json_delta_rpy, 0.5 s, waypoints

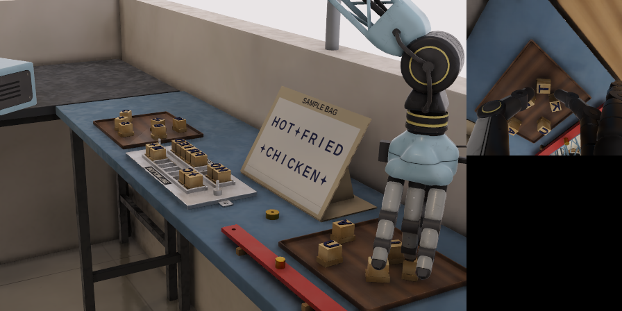R 272 -800 66, -4 0 -100, -99 -12 4, 37, tips 0 -31 176, 30 122 159, 0 30 178, -30 125 157. Camera -700 -1039 535, 82 47 -33, 50 -87 0

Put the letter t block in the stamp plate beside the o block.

{"arm": {"position": {"x": 0.9, "y": 0.7, "z": -28.7}, "rotation": {"roll": 0.0, "pitch": 0.0, "yaw": 1.0}, "grip": 0.24, "thumb": {"thumb_x": 0.0, "thumb_y": 0.8, "thumb_z": 0.1}, "index": {"index_x": 0.0, "index_y": 3.2, "index_z": -3.2}, "middle": {"middle_x": 0.0, "middle_y": -1.1, "middle_z": 0.0}, "ring": {"ring_x": 0.0, "ring_y": 0.7, "ring_z": -0.2}}}
